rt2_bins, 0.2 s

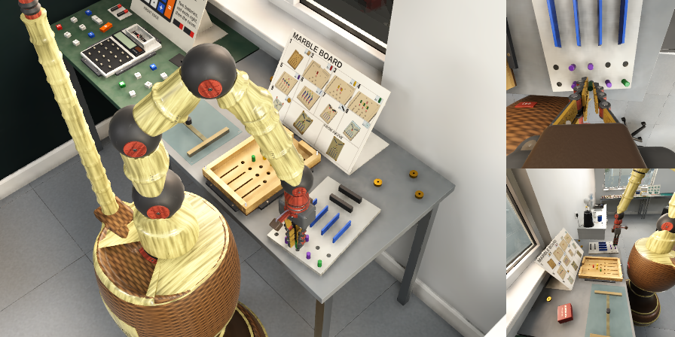R 299 -218 58, 0 -1 -100, 5 -100 1, 9. Camera -386 -840 1499, 42 48 -77, 71 -70 -5

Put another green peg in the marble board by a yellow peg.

0 136 145 142 130 128 126 255
